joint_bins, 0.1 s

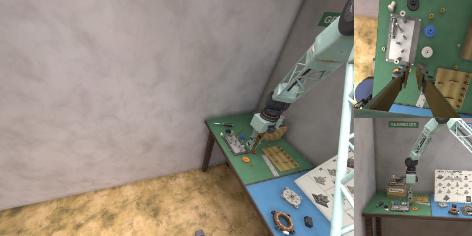R joints -10 45 102 2 32 -37, 802 146 897, 0 2 -100, 72 -69 -1, 21. Torso joints 158. Camera 53 255 1598, 66 41 -63, 53 -85 0

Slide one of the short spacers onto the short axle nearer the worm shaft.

128 129 132 128 123 129 31 128
